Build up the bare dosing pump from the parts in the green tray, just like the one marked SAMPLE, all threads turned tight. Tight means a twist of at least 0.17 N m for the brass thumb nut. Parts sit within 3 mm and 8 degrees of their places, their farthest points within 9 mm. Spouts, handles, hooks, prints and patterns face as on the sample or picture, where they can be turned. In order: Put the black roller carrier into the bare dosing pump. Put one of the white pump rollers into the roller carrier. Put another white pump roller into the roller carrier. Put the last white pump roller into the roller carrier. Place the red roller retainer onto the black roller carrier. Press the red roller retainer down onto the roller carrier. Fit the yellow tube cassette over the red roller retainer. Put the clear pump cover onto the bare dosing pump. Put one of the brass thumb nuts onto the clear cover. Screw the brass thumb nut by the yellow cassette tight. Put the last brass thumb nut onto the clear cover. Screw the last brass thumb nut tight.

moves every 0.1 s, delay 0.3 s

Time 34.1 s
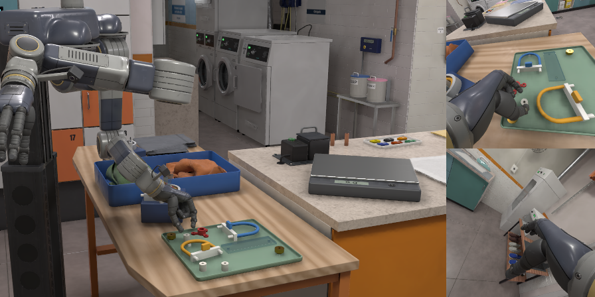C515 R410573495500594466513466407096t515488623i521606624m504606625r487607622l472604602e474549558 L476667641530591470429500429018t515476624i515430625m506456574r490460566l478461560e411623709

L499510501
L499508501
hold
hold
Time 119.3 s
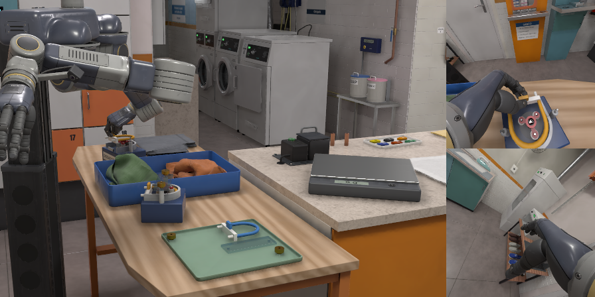C515 R410573495500594466513466407096t515488623i521606624m504606625r487607622l472604602e474549558 L389643836470587540580500559005t514464625i524445627m506443625r490457555l478458550e435599754

hold
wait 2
L499500498
hold
hold
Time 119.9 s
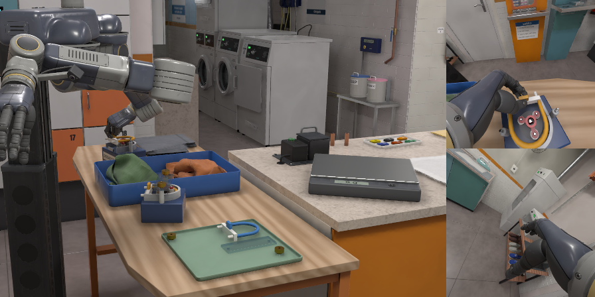C515 R410573495500594466513466407096t515488623i521606624m504606625r487607622l472604602e474549558 L389644836470587540581500559005t514464625i524445627m506443625r490457555l478458550e435599754

hold
L500500499502497500500
L500501499503495500500
L499501499503493500500
L499501499503493500500
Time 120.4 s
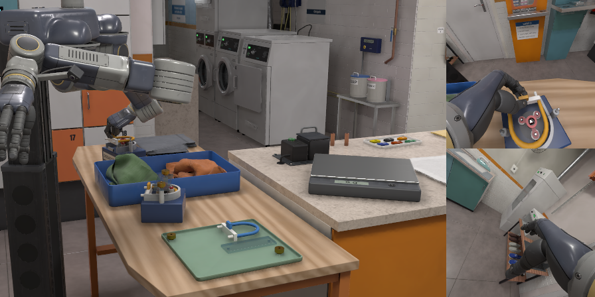C515 R410573495500594466513466407096t515488623i521606624m504606625r487607622l472604602e474549558 L389644835470587540581500559005t514464625i524445627m506443625r490457555l478458550e435600754

L499501499502496500500
hold
hold
L499500499
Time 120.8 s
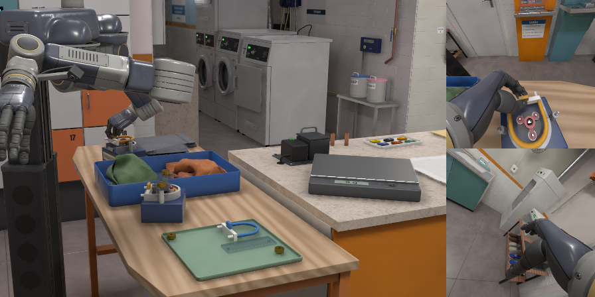C515 R410573495500594466513466407096t515488623i521606624m504606625r487607622l472604602e474549558 L389645835466585541575498566005t514464625i524445627m506443625r490457555l478458550e435598755

hold
L499500500
L499500500
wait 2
L499499500
L499499501
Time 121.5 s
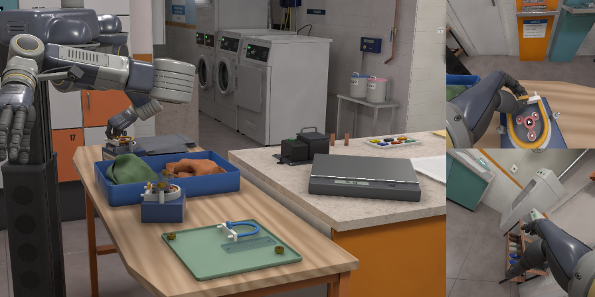C515 R410573495500594466513466407096t515488623i521606624m504606625r487607622l472604602e474549558 L389645835466584541574497567005t514464625i524445627m506443625r490457555l478458550e435598756

hold
hold
L499500500
Lt503483494i498510496m500506497
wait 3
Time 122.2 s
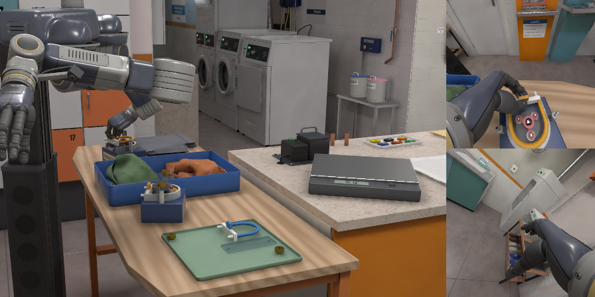C515 R410573495500594466513466407096t515488623i521606624m504606625r487607622l472604602e474549558 L389645836466584541574497567005t514464625i524445627m506443625r490457555l478458550e435598756

L499501499
L499502499501499499500
L499505499
L499507499
L499509500
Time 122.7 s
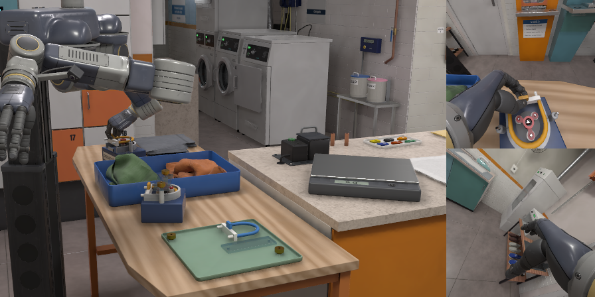C515 R410573495500594466513466407096t515488623i521606624m504606625r487607622l472604602e474549558 L389646836466584541574497567005t514463625i524445626m506442625r490457555l478458550e435598756

L499510500
L499511500
L499512499499500499500
L499509500
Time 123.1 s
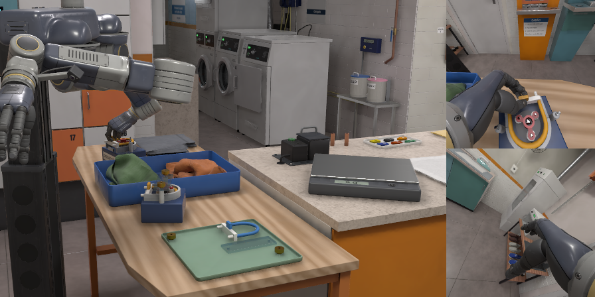C515 R410573495500594466513466407096t515488623i521606624m504606625r487607622l472604602e474549558 L389648836466584542574496568005t514463625i524445626m506442625r490457555l478458550e434598756

hold
L500502500
hold
Lt501488496i498509497m500505498
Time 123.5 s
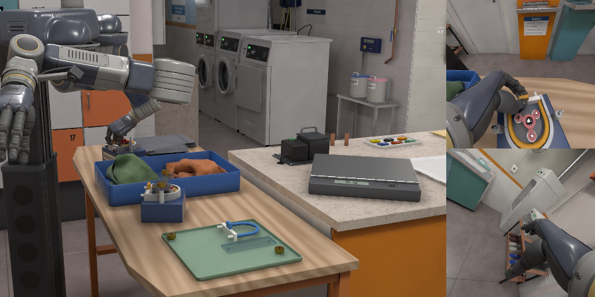C515 R410573495500594466513466407096t515488623i521606624m504606625r487607622l472604602e474549558 L388652835466584541573496568005t515463625i524444627m506442625r490457555l478458550e433598757

L500501500t500496499i500503499m500502499
L500500500t500501500i500499500m500499500
Lt500502500i500498500m500498500
L499499500t500503500i499497500m500497500
Lt500504500i499496500m500496500
L499497500t500511500i499487499m500489500r500502504l500501503
L499491499t500518500i500482499m500482500r500501503
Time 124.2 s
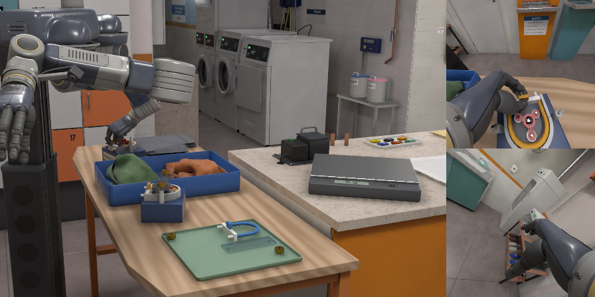C515 R410573495500594466513466407096t515488623i521606624m504606625r487607622l472604602e474549558 L389652836466585541573496568008t515464625i525442627m506440625r490457555l478458550e433598757

L499485499t500523500i500477499m500476500r500502507l501502506
L500484500499502500500t500525499i500477499m500475500r500501504l501501503
L500487502498505500500m500485499
L501493503498507500500m500494500r500500502l500500502
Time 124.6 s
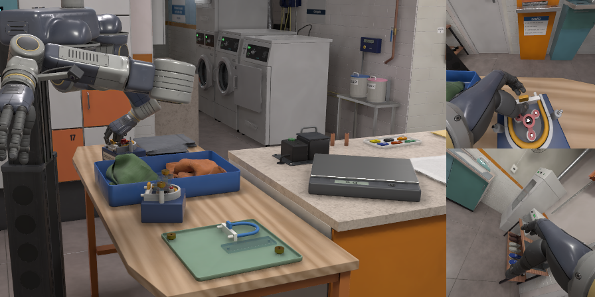C515 R410573495500594466513466407096t515488623i521606624m504606625r487607622l472604602e474549558 L389650836466585541574496568031t515475625i524430626m507429625r490458558l478459553e433598757

L502498503498508500500
L502500503497508500500r500500502
L502499504496509499500r500500502l500500502
L502499504496510499500r500500502
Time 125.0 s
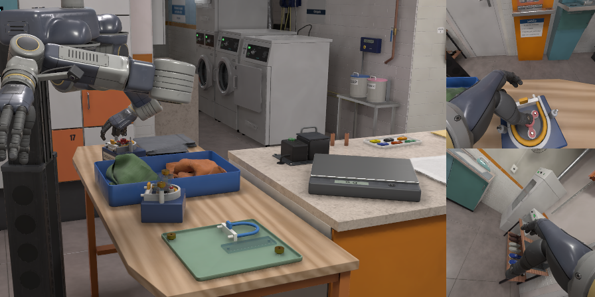C515 R410573495500594466513466407096t515488623i521606624m504606625r487607622l472604602e474549558 L389645836469586541578498563077t515499624i524407625m507406625r490459562l478461556e435598755

L502500504496510500500l501500501
L502500504496511501500
L503500504496511500500
L503500505496511500500
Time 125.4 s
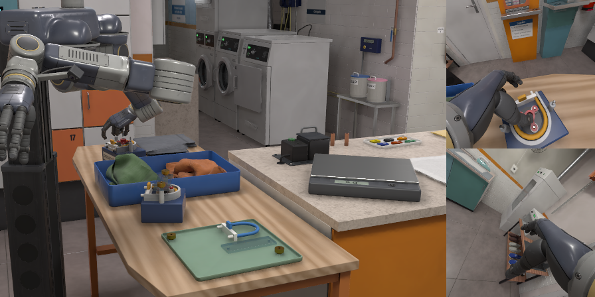C515 R410573495500594466513466407096t515488623i521606624m504606625r487607622l472604602e474549558 L391645838476588540586500552078t515500624i524407625m507406626r490460565l478461559e435600754

L503499505496511501500
L503499504497511501500
L503499504497510501500
L502500504496510501500
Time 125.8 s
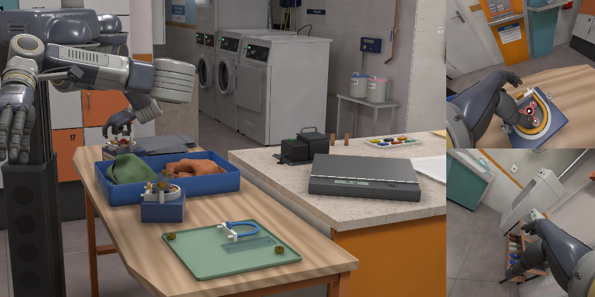C515 R410573495500594466513466407096t515488623i521606624m504606625r487607622l472604602e474549558 L392645840481590539592503539079t515500624i524407625m507406626r490459566l479461559e435601752

L502500504496510501500
L502500504497509501500e503501497
L502499503498508501500
L502499503498507501500
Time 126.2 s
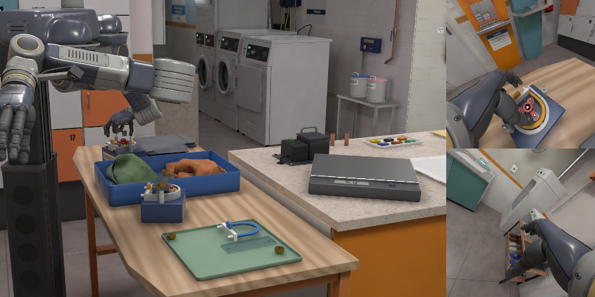C515 R410573495500594466513466407096t515488623i521606624m504606625r487607622l472604602e474549558 L395645842486592536597507521079t515500624i524407625m507406626r490459566l479461559e435602751

L501501502498505501500
L500505501499503500500
L499510500
L499512500
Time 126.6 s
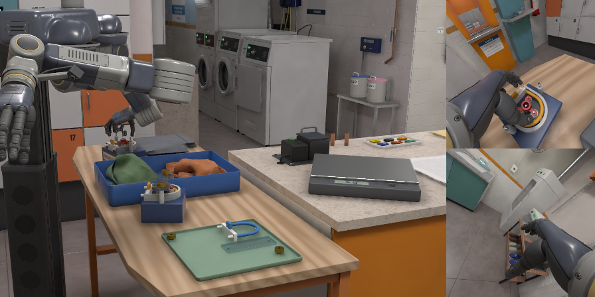C515 R410573495500594466513466407096t515488623i521606624m504606625r487607622l472604602e474549558 L396645844488593534599509508079t515500624i524407625m507406626r490459566l479461559e436603750

L499512499
L499511499
L499510500
L499509500
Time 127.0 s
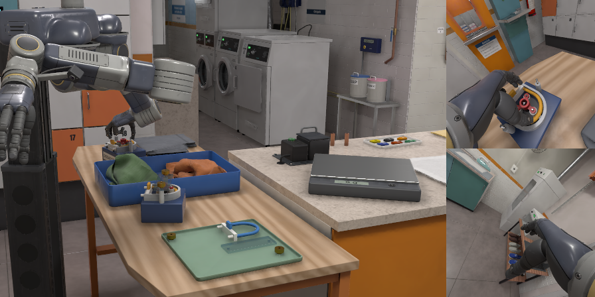C515 R410573495500594466513466407096t515488623i521606624m504606625r487607622l472604602e474549558 L396649844489594533599510506079t515500624i524407625m507406626r490459566l479461559e435603750

L499509501t500499501
L499510501
L499511501t501498501
hold
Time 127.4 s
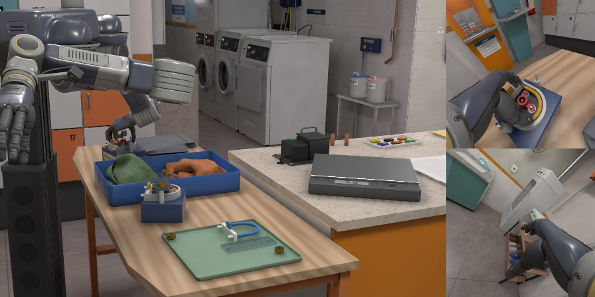C515 R410573495500594466513466407096t515488623i521606624m504606625r487607622l472604602e474549558 L396652844489594533599510506079t515501624i524407625m507406625r490459566l479461559e434604750

L499510501
Lm499501501
Lm498501501
Lt500499500
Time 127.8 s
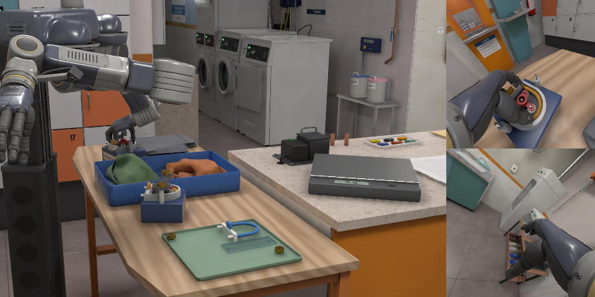C515 R410573494500594466513466407096t515488623i521606624m504606625r487607622l472604602e474549558 L396653844489593534599510506078t515500625i524407625m507406625r490459566l479461559e434603750

hold
L499511501
L499512501
Lt501498500
L499513501
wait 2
L499506500i500505500m499505501
L500499500t501499500i500506500m500506501
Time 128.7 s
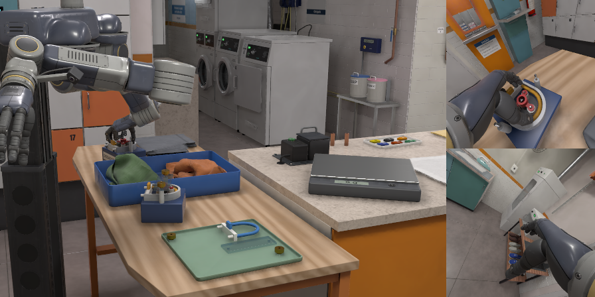C515 R410574494500594466513466407096t515488623i521606624m504606625r487607622l472604602e474549558 L396653844488593534599510506079t514500624i524407625m506406625r490459566l479461559e433603751

L499491500i500506500
L502481499500501499500i500505500m500505500
L514468494500505500500t500498500i500501500m500501500
L528461489500511500500t500481500i500508500m500508499r500500499l500500499
L543465484501517500500t500496500i500501500m500503500r500500501l500500501
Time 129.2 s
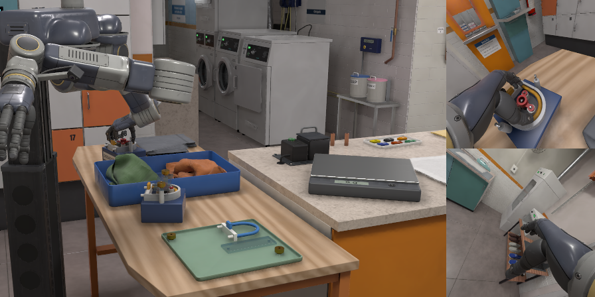C515 R410573496500594466513466407096t515488623i521606624m504606625r487607622l472604602e474549558 L396652844489594533599510506072t515499624i523413625m506411626r490459566l479461559e434604750

L553474480501521500500t500497500r500500501l500500501
L558481478502524500500
L559486476504525500500
L559489474506526501500
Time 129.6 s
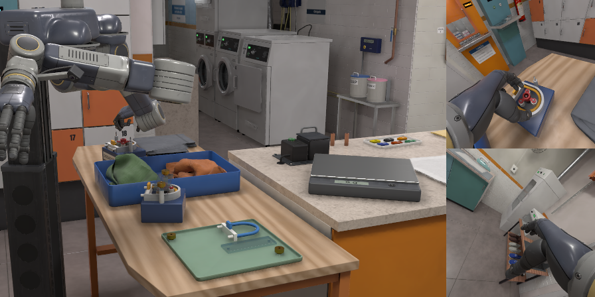C515 R410573495500594466513466407096t515488623i521606624m504606625r487607622l472604602e474549558 L408638840494594535599510490055t515488625i523419625m506417625r490459565l479461559e439607742

L558491472507526501500
L557493470508526502500
L556494469509527502500
L555496467510527502500
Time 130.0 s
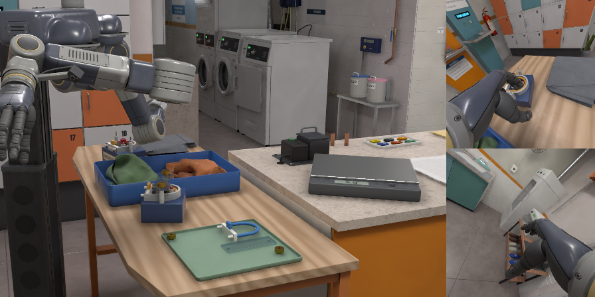C515 R410573495500594466513466407096t515488623i521606624m504606625r487607622l472604602e474549558 L435631830507591540588513455061t515491625i524416625m506416625r490459566l479461560e438615725

L553497466511526503500
L550498464510525504500
L549498463509526504500
L547498462507527504500
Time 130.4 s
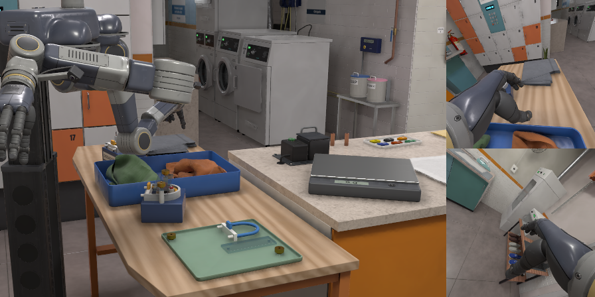C515 R410573495500594466513466407096t515488623i521606624m504606625r487607622l472604602e473549558 L460628816521586547563524427061t515491625i524416625m506416625r490459566l479461560e427621711

L545499460506527505500
L543499458506526506500
L542499456505526506500
L539500454505527505500
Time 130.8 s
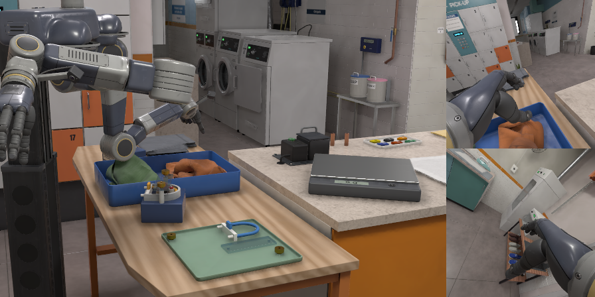C515 R410573495500594466513466407096t515488623i521606624m504606625r487607622l472604602e474549558 L483626799535581547529538412061t515491625i524416625m506416625r490459566l479461560e416623704

L536500453506527505500
L534500451507527505500
L531500450507527504500
L528500449507527503500
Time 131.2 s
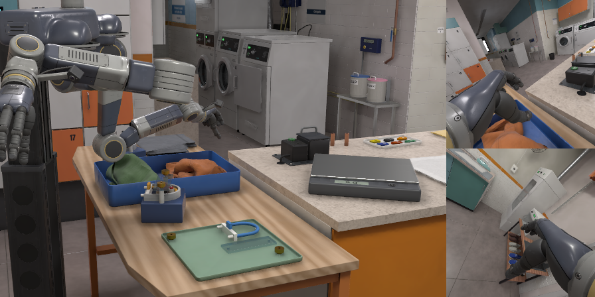C515 R410573495500594466513466407096t515488623i521606624m504606625r487607622l472604602e474549558 L502626779544581538489547412061t515491625i523416625m506416625r490459566l479461560e409623703

L526500447507527503500
L524500446507527503500
L521500444507527503500
L518501443507527503500
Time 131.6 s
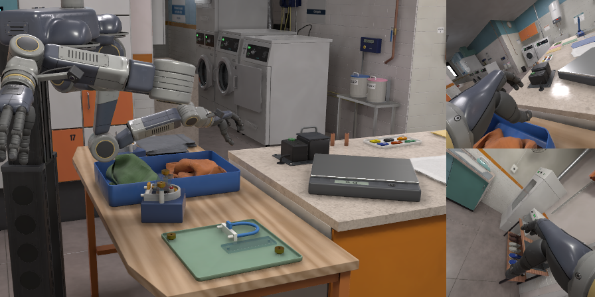C515 R410573495500594466513466407096t515488623i521606624m504606625r487607622l472604602e473549558 L516626756552581527453554430061t515491625i523416625m506416625r490459566l479461560e405622702

L516501441508527502500
L513501441507527503500
L511502441506527506500
L509502440506528508500
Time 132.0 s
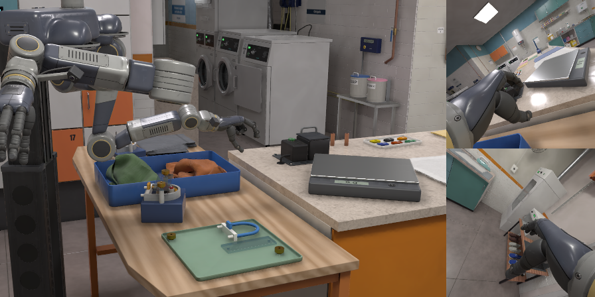C515 R410573495500594466513466407096t515488623i521606624m504606625r487607622l472604602e474549558 L526627731557581514428557461061t515491625i523416625m506416625r490459566l479461560e404622703

L507503440505528511500
L505505440505527513500
L504505440505526514500
L502507440506526514500
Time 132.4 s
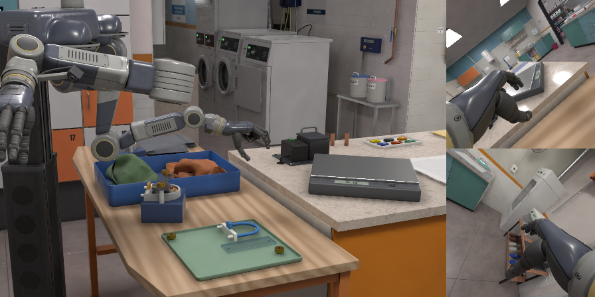C515 R410573495500594466513466407096t515488623i521606624m504606625r487607622l472604602e473549558 L531628703553585500415553500061t515491625i523416625m506416625r490459566l479461560e409623704

L499509439506527514500
L497512438506527514500
L496515437506526512500
L494519438506525510500
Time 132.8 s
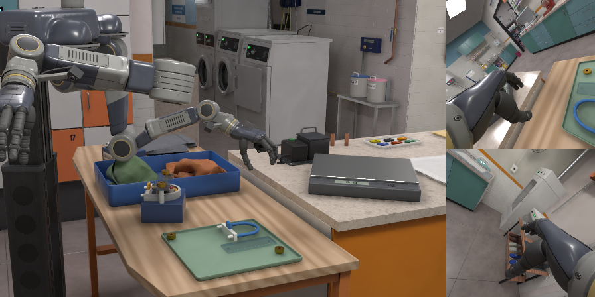C515 R410573495500594466513466407096t515488623i521606624m504606625r487607622l472604602e473549558 L533631676532594490414533538061t515491625i523416625m506416625r490459566l479461560e425622704

L492523442505523508500
L491527449503520505500
L492530456502517503500
L493532466501513501500
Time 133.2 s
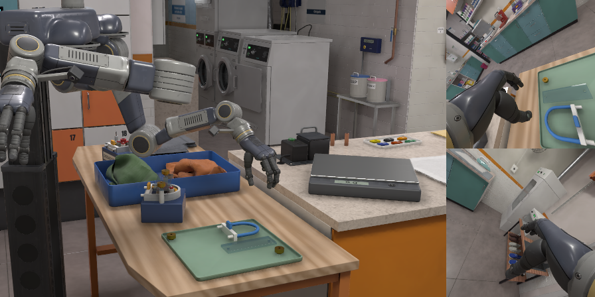C515 R410573495500594466513466407096t515488623i521606624m504606625r487607622l472604602e473549558 L530638648510599492432512572061t515491625i523416625m506416625r490459566l479461560e442617700

L494533475500509500500
L496532484500506499500
L497528491500504499500
L497524495
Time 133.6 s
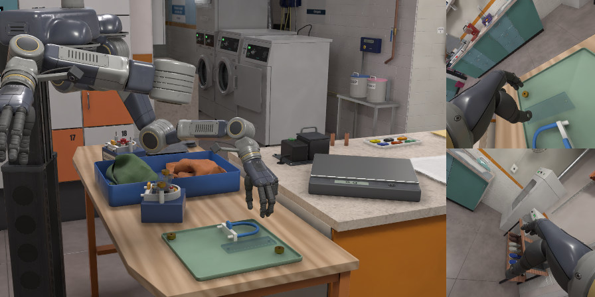C515 R410573495500594466513466407096t515488623i521606624m504606625r487607622l472604602e473549558 L527651628502600496453505588061t515491625i523416625m506416625r490459566l479461560e450612694

L499519499
L499512500
L499506500
L499503501
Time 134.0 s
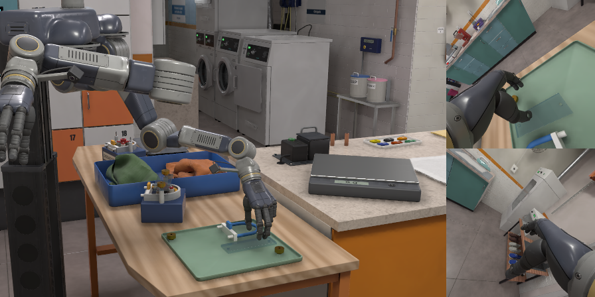C515 R410573495500594466513466407096t515488623i521606624m504606625r487607622l472604602e473549558 L525664623501600496459504591061t515491625i523416625m506416625r490459566l479461560e452611692

hold
hold
hold
hold
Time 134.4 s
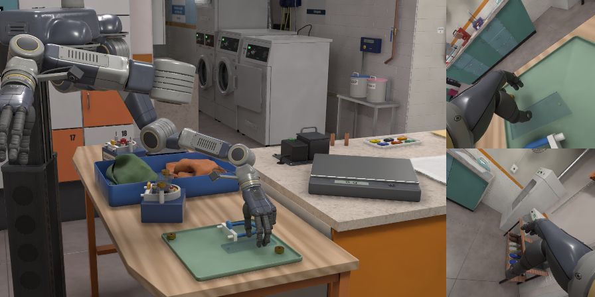C515 R410573495500594466513466407096t515488623i521606624m504606625r487607622l472604602e473549558 L525668623502600496459505591061t515491625i523416625m506416625r490459566l479461560e452611691

L499499502
hold
L499499502
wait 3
L499504501
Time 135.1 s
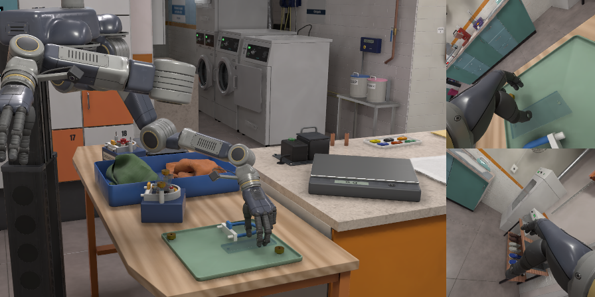C515 R410573495500594466513466407096t515488623i521606624m504606625r487607622l472604602e473549558 L525668623502600496459505591061t515491625i523416625m506416625r490459566l479461560e451611692

L499508500
L499510500
L499509500
L500506499
L501501497
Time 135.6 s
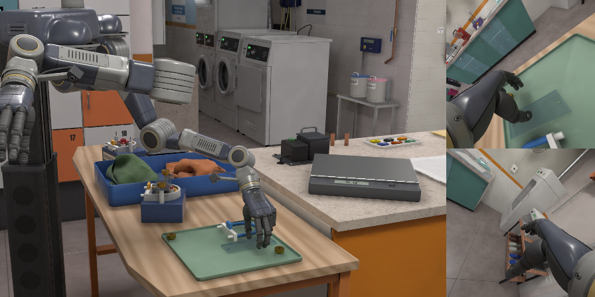C515 R410573495500594466513466407096t515488623i521606624m504606625r487607622l472604602e473549558 L525670623502600496459505591061t515491625i523416625m506416625r490459566l479461560e452611691

L501500497
L501500496t500498500
L501500496t499498500
L501499496t499497500
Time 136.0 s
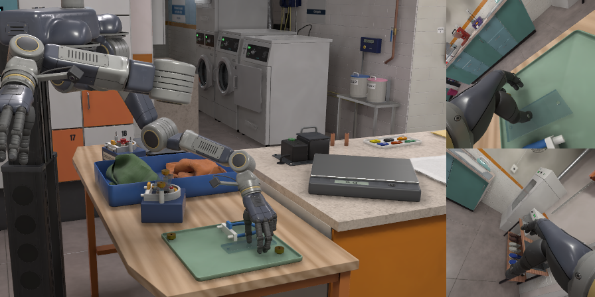C515 R410573495500594466513466407096t515488623i521606624m504606625r487607622l472604602e473549558 L526672622502600496459505591062t515492624i523416625m506416625r490459566l479461560e453610690

L500495499
L498491502
L496490507500500500500t501500500
L494492512501500500500
